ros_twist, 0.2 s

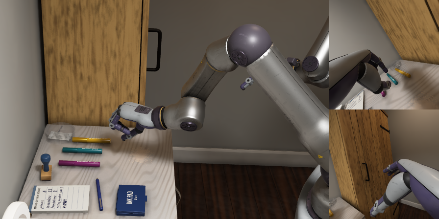R 435 -46 237, 75 38 -54, 64 -63 45, 106, tips 16 -12 136, 28 115 137, 5 116 138, -18 116 134. L 632 296 94, 53 7 -85, -82 -24 -53, 8, tips 17 -30 137, 24 -72 138, 6 -37 99, -11 -30 88. Camera -150 1278 843, 48 -74 -47, -82 -57 6

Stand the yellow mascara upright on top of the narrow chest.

right_twist: {linear: {x: 0.000, y: 0.000, z: 0.000}, angular: {x: 0.00, y: 0.00, z: 0.00}}
right_gripper: {position: 0.106}
right_thumb: {thumb_x: 0.000, thumb_y: 0.000, thumb_z: 0.000}
right_index: {index_x: 0.000, index_y: 0.000, index_z: 0.000}
right_middle: {middle_x: 0.000, middle_y: 0.000, middle_z: 0.000}
right_ring: {ring_x: 0.000, ring_y: 0.000, ring_z: 0.000}
left_twist: {linear: {x: 0.080, y: -0.021, z: -0.036}, angular: {x: 0.54, y: 0.13, z: -0.41}}
left_gripper: {position: 0.008}
left_thumb: {thumb_x: 0.000, thumb_y: 0.000, thumb_z: 0.000}
left_index: {index_x: 0.000, index_y: 0.000, index_z: 0.000}
left_middle: {middle_x: 0.000, middle_y: 0.000, middle_z: 0.000}
left_ring: {ring_x: 0.000, ring_y: 0.000, ring_z: 0.000}
